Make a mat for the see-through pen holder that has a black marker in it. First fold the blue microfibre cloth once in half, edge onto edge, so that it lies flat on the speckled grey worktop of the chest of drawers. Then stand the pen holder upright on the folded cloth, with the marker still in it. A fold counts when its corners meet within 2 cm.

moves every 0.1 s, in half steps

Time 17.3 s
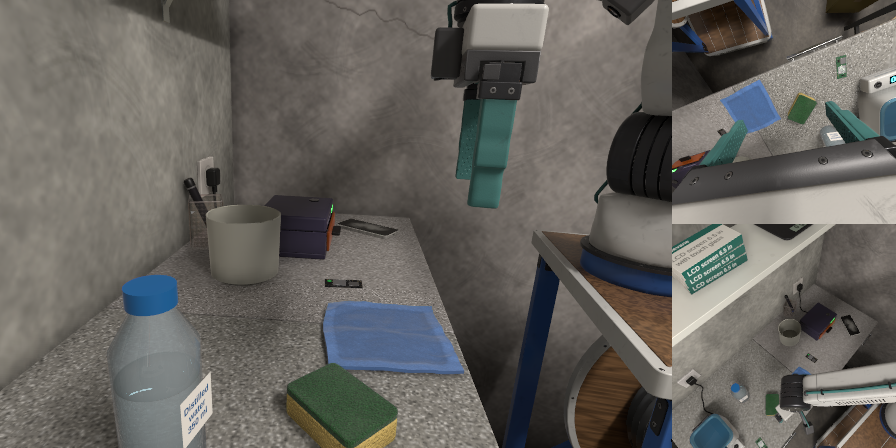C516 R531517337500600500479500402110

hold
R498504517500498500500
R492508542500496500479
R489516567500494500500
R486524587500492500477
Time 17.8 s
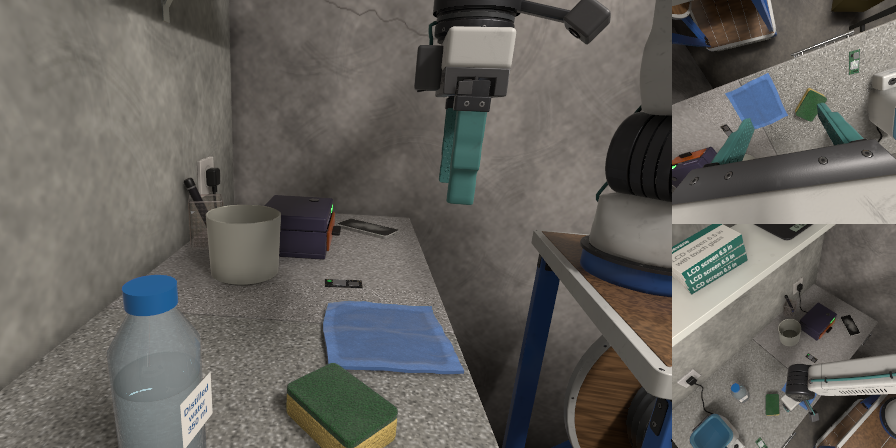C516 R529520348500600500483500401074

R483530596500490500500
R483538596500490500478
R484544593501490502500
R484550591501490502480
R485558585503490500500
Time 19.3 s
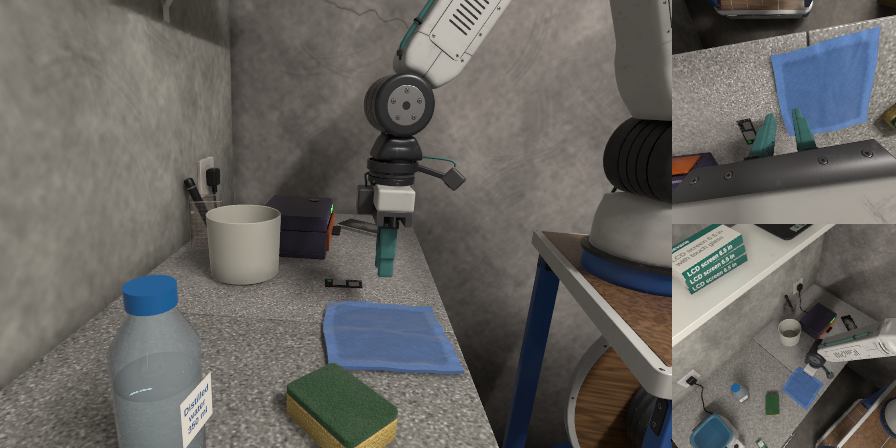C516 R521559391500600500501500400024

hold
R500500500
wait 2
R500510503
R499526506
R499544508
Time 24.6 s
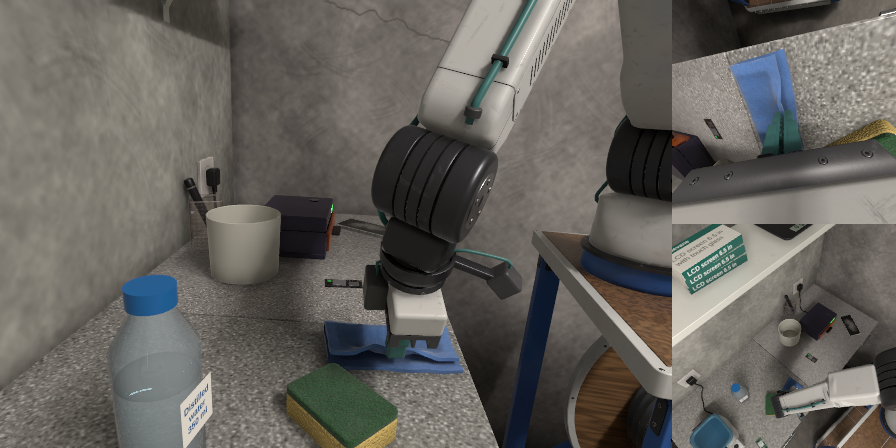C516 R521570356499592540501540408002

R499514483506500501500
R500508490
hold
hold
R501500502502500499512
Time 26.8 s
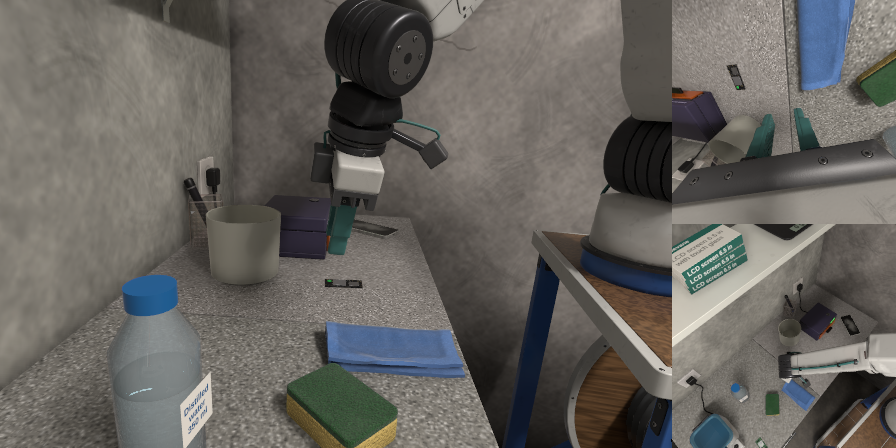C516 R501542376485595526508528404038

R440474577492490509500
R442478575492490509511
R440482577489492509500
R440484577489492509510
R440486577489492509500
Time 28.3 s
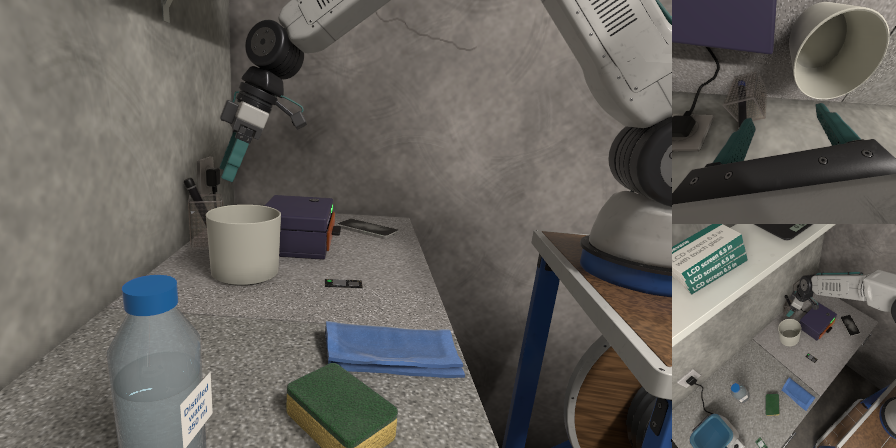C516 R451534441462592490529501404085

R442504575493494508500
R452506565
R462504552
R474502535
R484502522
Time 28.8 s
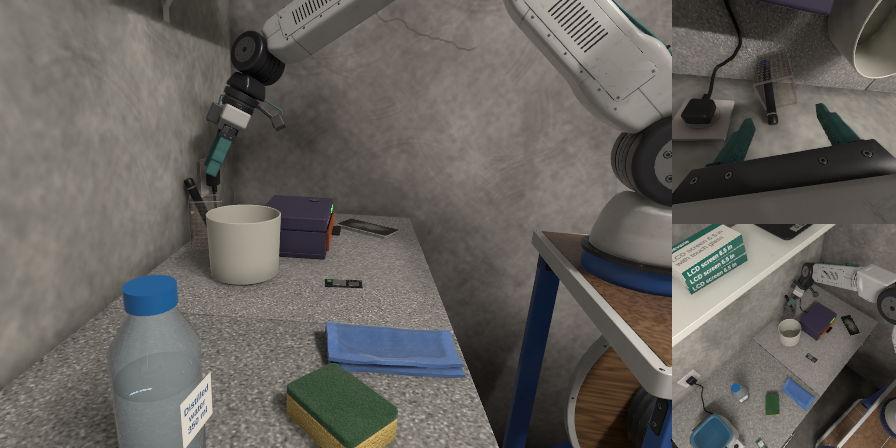C516 R440535456460591487531500405085

R493500511
hold
hold
hold
R497520500
R496542501
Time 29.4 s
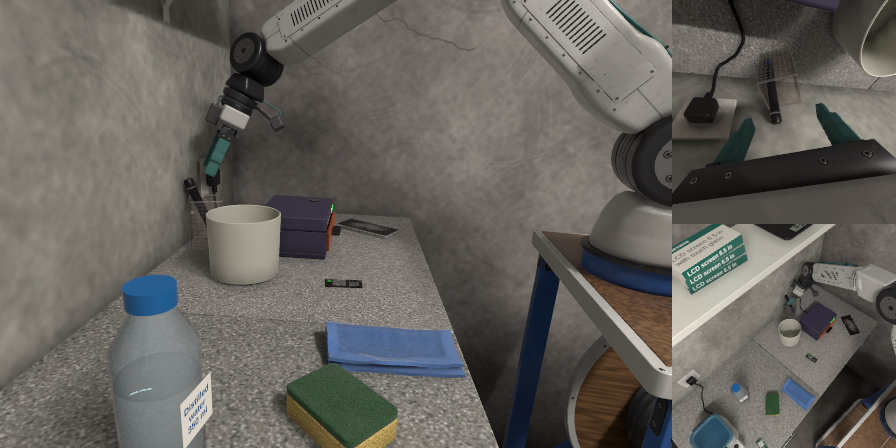C516 R439536457460591487531500405085

R496564501
R497572500500500500486
R497568500
R500552500
R502536499
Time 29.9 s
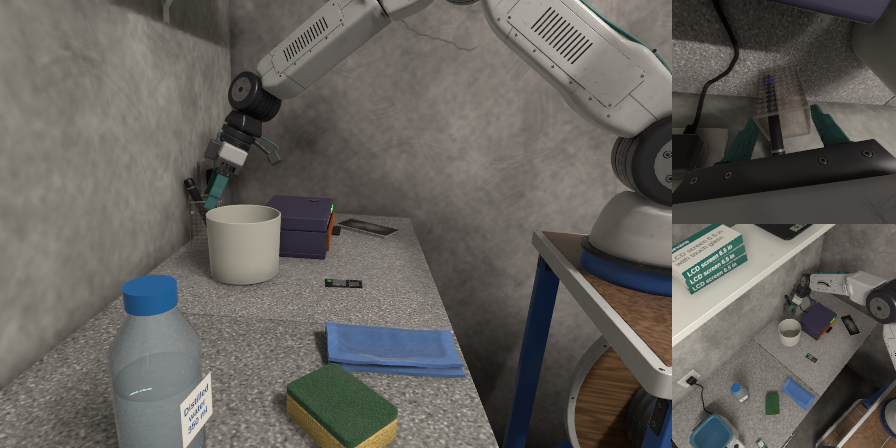C516 R438554457460591487531500405071

R500520500
R500508500
hold
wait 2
R500498500500500500497
hold
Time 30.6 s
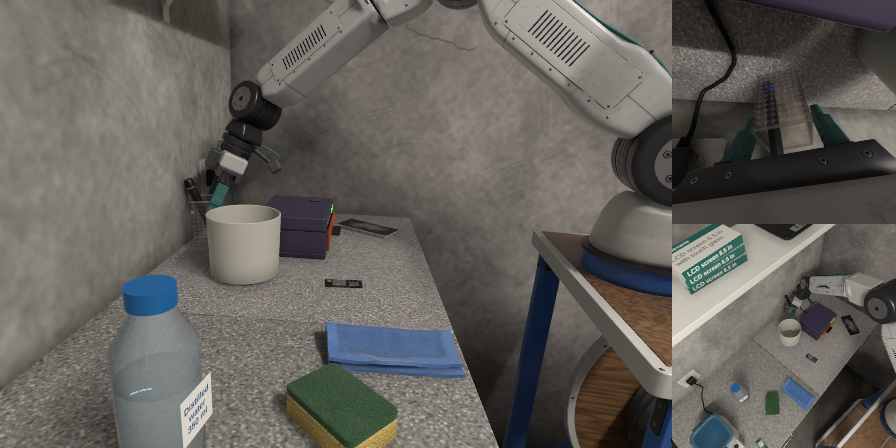C516 R438557457460591487531500405071

hold
R500500500500500500497
hold
R500500500500500500497
hold
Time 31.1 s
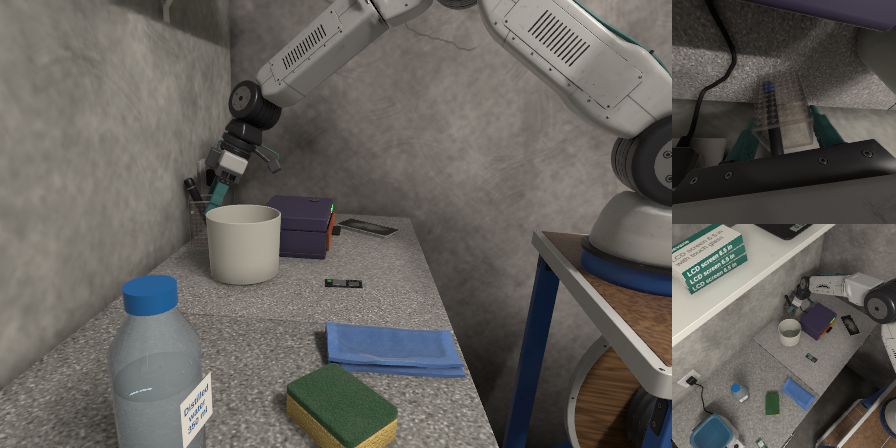C516 R438557457460591487531500405063

R500500500500500500497
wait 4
R502484499
R503464498
R505442496
R507428492
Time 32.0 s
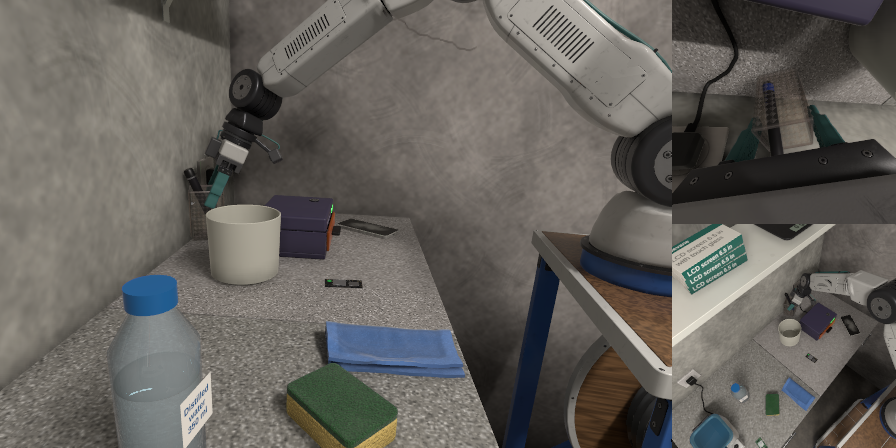C516 R439550456460591487531500405063

R512416486
R518412478500498500500
R525414470500490500500
R532422463500482500500
R540432454498476501500
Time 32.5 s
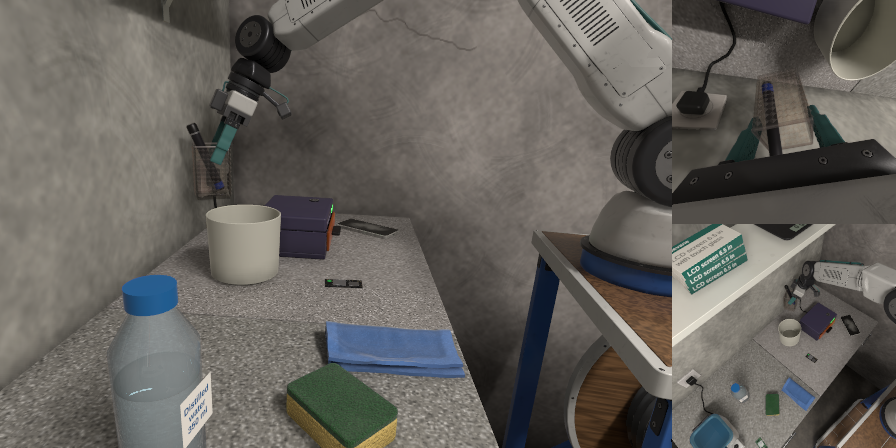C516 R444527449461591485538500407063

R548440445498474501500
R553450438500472500500
R557458433499472498500
R557468430499474498500
R560476431500474500500
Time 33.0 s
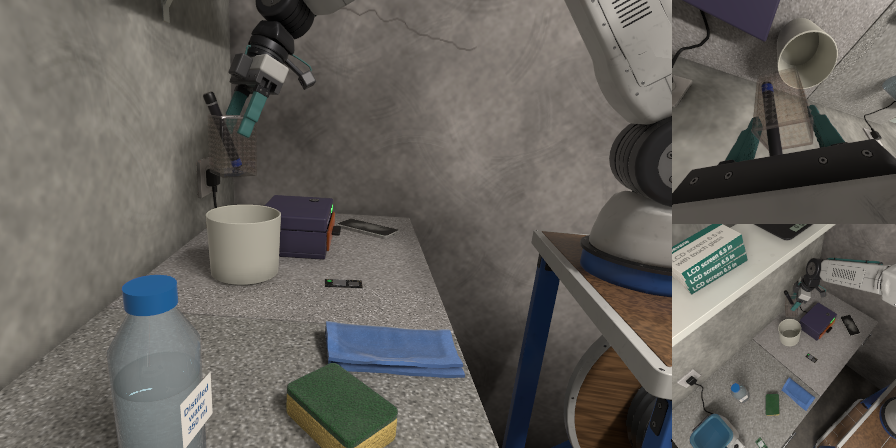C516 R459515432466591475560500420063

R562484429500472500500
R563486428500472500500
R562492427500474500500
R563496428500474500500
R563502428499474498500
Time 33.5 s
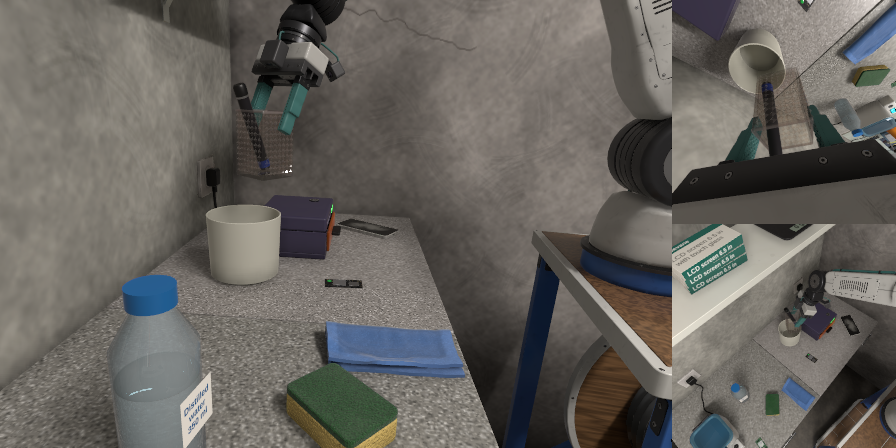C516 R477512412473591467578501438063

R562504429499474498500
R563510428500472500500
R565514430500472500500
R563518431499474498500
R560522431499474498500
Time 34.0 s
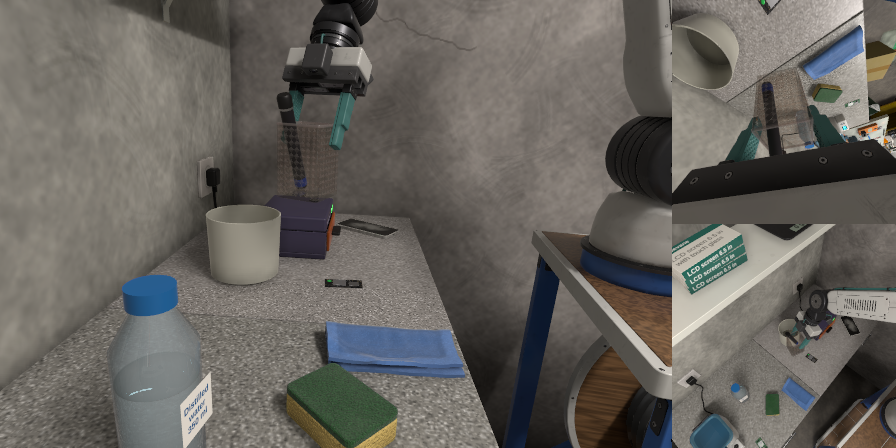C516 R494515392483591462592500460063

R560526433500474500500
R560530433500474500500
R559538436500472500500
R556546439499472498500
R551554445497474500500
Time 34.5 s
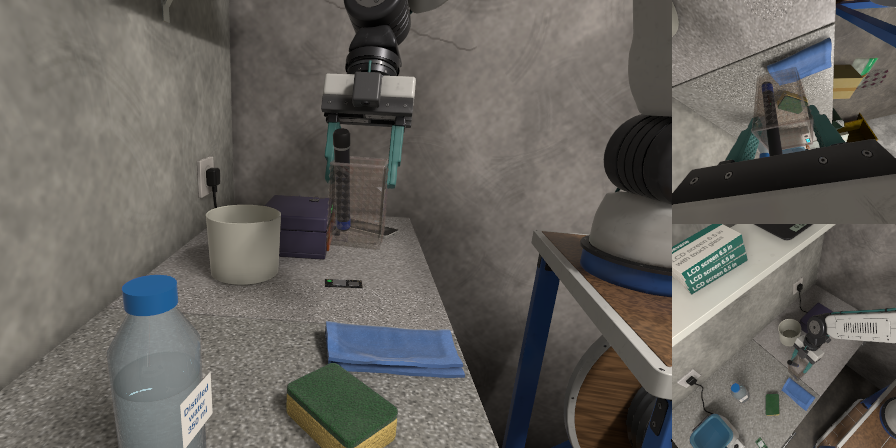C516 R511525374494591459599500485063

R546562449500476500500
R538570458500480500500
R530574470500486500500
R519566483
R510552490
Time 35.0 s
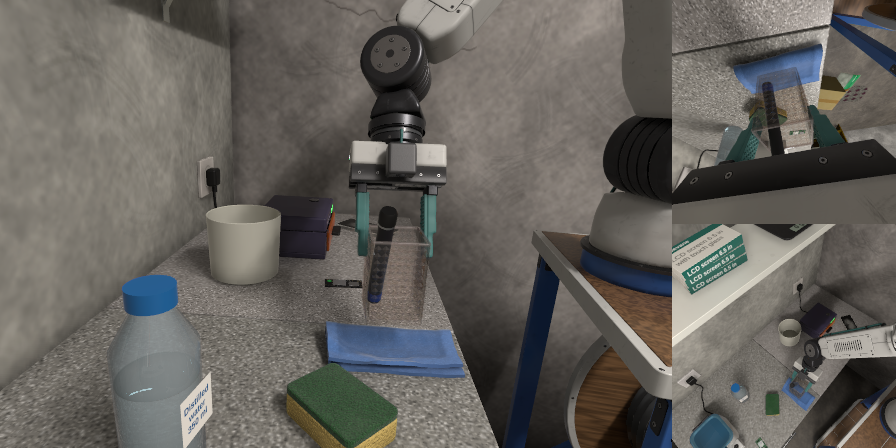C516 R520545364500591458600500501063

R503532498
R500518500
R500506500
hold
hold
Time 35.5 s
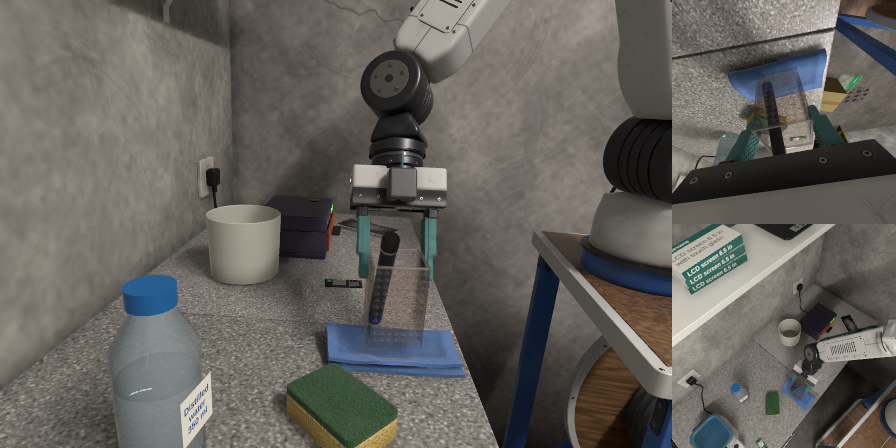C516 R521550363500591458600500501063

hold
R500506500
R500516500
R500520500
R500516500
R500512500
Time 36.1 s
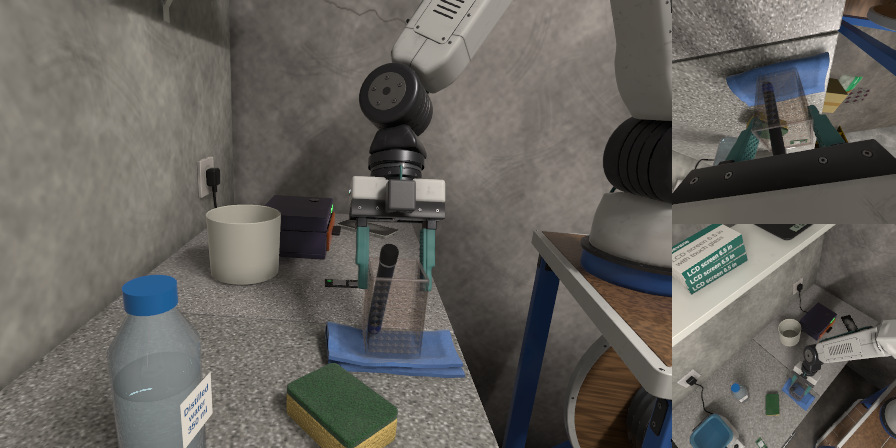C516 R520554363500591458600500501063

R501510502
hold
R500502500
hold
R500500500
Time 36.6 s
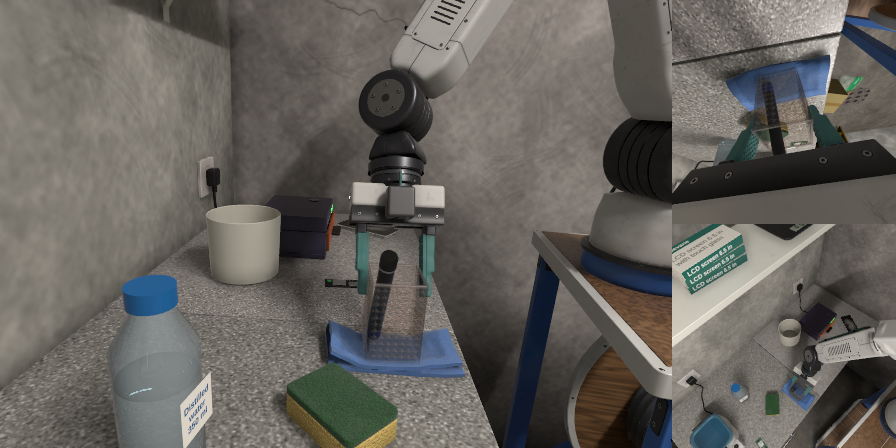C516 R521555363500591458600500501063

R500500500500500500522
hold
hold
hold
hold
hold
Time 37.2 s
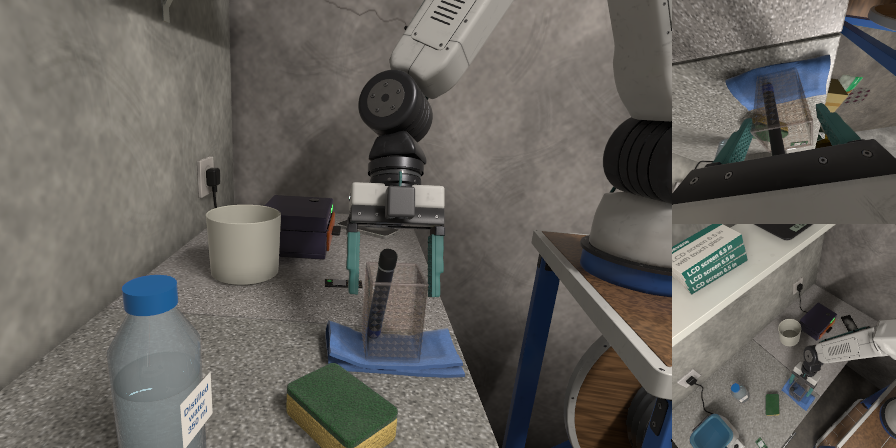C516 R521555363500591458600500501085

R500496500
R500478500
R500456500
R500430500
R501410502
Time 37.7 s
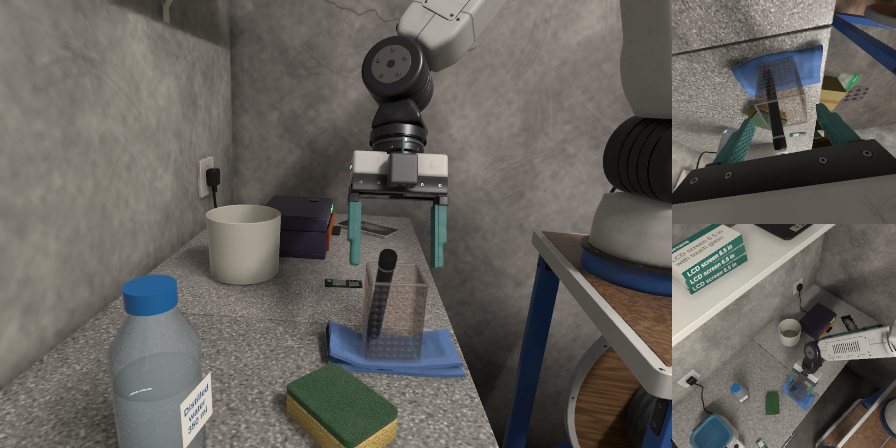C516 R520546363500591458600500501085

R506400501
R508404501
R514426505
R519452508
R514476505
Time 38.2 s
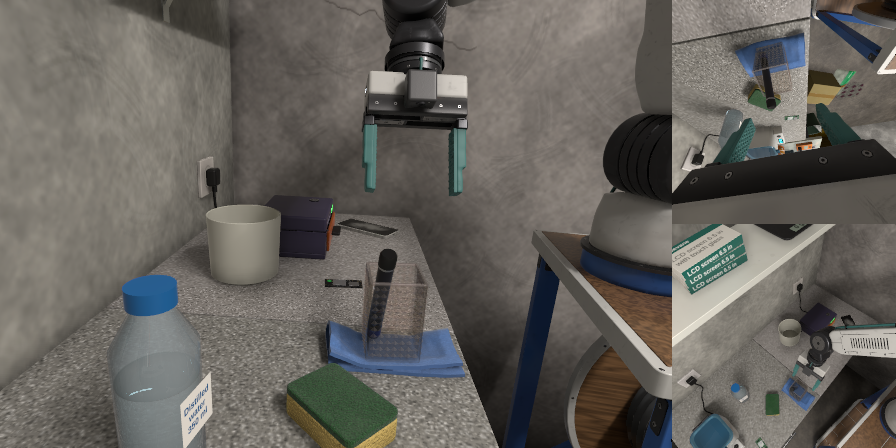C516 R524523365500591458600500501085

hold
hold
hold
hold
hold
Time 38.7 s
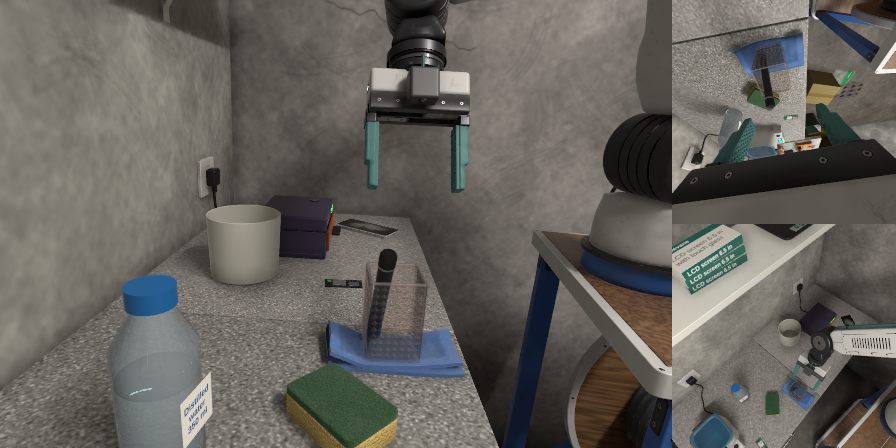C516 R524523365500591458600500501085

hold
hold
hold
hold
hold
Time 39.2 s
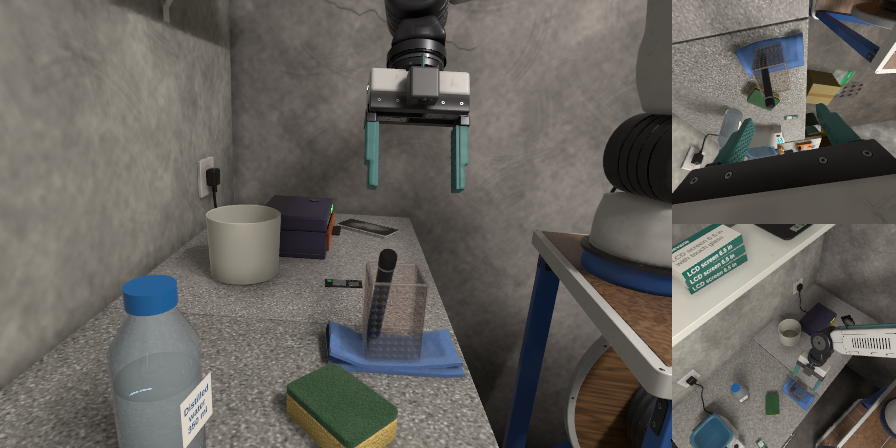C516 R524523365500591458600500501085

done
